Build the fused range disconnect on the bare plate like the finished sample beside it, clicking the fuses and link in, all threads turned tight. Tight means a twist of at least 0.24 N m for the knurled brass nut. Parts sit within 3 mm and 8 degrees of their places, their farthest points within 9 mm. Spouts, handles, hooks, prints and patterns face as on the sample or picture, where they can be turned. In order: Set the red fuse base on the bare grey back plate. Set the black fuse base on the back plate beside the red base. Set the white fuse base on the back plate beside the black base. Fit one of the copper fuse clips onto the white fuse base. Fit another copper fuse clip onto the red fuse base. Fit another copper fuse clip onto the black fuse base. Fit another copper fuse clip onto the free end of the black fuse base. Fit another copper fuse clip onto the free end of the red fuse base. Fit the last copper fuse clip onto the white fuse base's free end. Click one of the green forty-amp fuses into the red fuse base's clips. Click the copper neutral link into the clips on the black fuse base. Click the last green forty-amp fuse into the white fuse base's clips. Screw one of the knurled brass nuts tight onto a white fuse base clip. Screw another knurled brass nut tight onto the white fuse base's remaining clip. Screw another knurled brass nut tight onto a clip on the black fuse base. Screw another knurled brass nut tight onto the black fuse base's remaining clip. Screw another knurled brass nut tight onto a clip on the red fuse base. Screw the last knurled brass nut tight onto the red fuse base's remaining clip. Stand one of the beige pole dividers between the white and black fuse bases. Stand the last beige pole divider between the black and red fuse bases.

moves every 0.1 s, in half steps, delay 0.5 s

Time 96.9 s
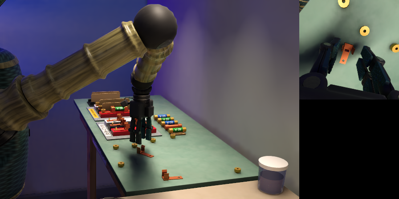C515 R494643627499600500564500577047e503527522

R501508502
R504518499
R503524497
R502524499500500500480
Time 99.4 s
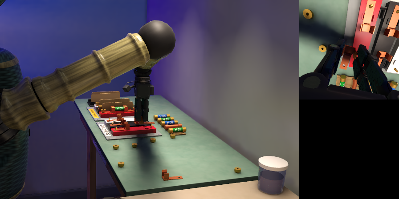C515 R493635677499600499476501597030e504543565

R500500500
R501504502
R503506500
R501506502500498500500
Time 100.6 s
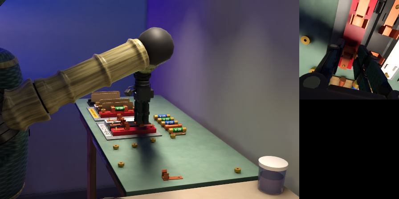C515 R494640681500600500469500595030e504546568

R500500500
hold
hold
hold
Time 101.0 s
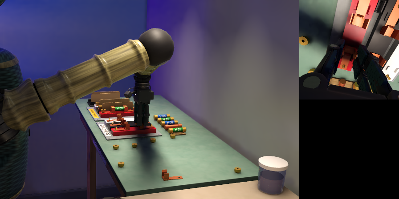C515 R494642682500600500469500595030e505547569

hold
hold
R500500500500500500510
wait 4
R499488498
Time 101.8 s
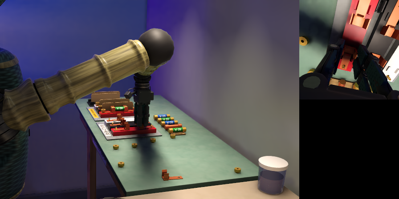C515 R494642682500600500469500595030e505547569

R499468498500500500507
R504454473500502500500
R511452436e509468433
R520466402500502500500e517474402
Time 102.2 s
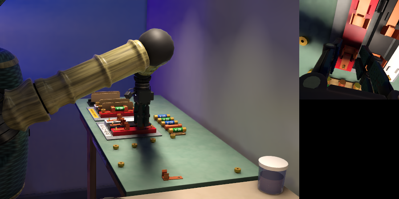C515 R494642682500600500469500595040e505547569

R524484386500502500500e519480388
R524496379498502501500e518486381
R522500377498504501500e513490382
R524502376e509496380
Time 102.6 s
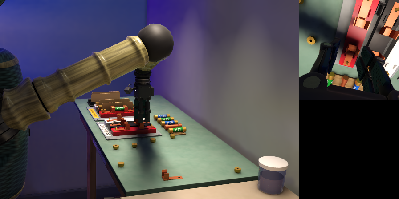C515 R495634675500600500469500595047e505541561

R526500375498504501500e504500377
R524500376e497502378
R524500376498502501500e491506377
R524500376497504500500e487510375
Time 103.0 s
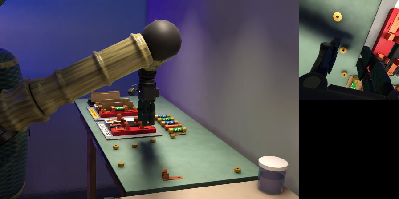C515 R500632650500600500471500596047e508538536

R524500376e483514376
R524500376498504501500e476518374
R524500376498504501500e470524374
R524508379e467532379
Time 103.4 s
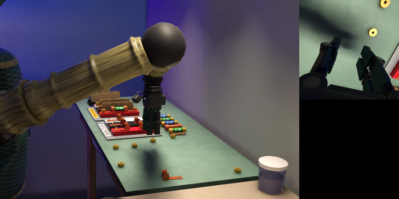C515 R505632623500600501473499596047e508538508

R523516381497502500500e465540386
R519530398e469542406
R515542425498502501500e478540433
R510544455e490530464
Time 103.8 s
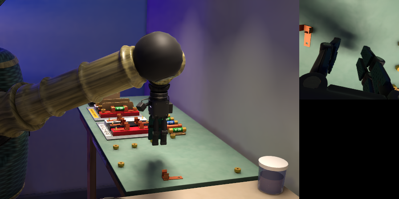C515 R510632596500600501476499597047e503542480

R503538479e500518487
R501524494e503508497
hold
R500500500
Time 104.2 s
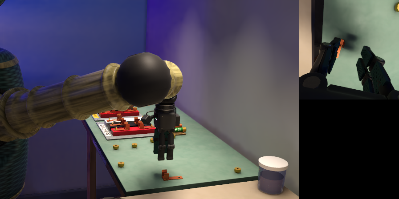C515 R515638574500600501477499597047e496552460

hold
hold
R502506499
R506514498
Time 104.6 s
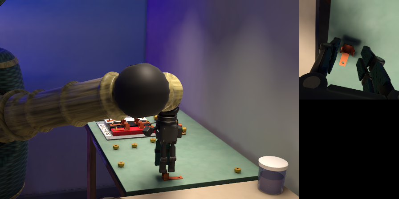C515 R515644571499600500478500597047e496554458

R506520498
R502522499499500498480
R500518500
R498510501
hold
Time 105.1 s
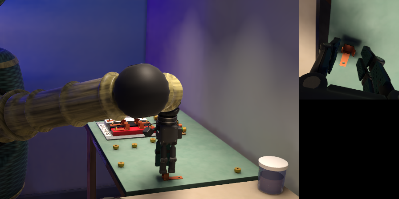C515 R516646571499600500478500597047e496555458

hold
R500484503500500500496
R498464507e495492497
R492436528e499476514
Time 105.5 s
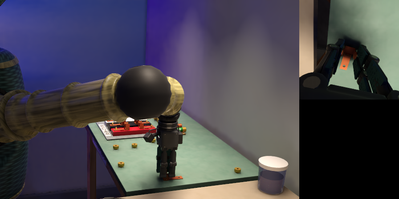C515 R516649571500600500478500597030e497555459

R487422553e506458539
R481432583500498500500
R475454604
R473474614500498500500e533458611
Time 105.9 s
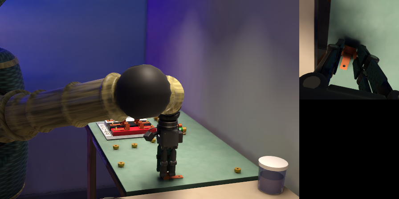C515 R516644572500600500478500597030e496554458

R474488618e532470616
R472498620503498500500e528476618
R472498620503498500500e522480617
R471500618e518484618
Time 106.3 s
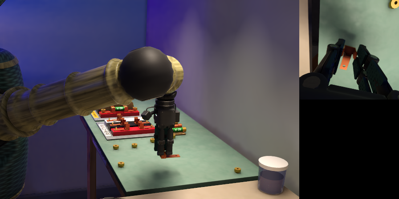C515 R512632587500600499477501597030e500544473

R471500618502496499500e513490619
R472502620e509494620
R472500620e504498617
R472500620503498500500
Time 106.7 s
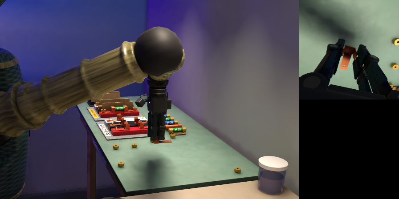C515 R506630616500600499475501597030e506538499

R474500618503496500500
R474500618e488508614
R471502618502498499500e487514612
R474502618502498499500e481516612
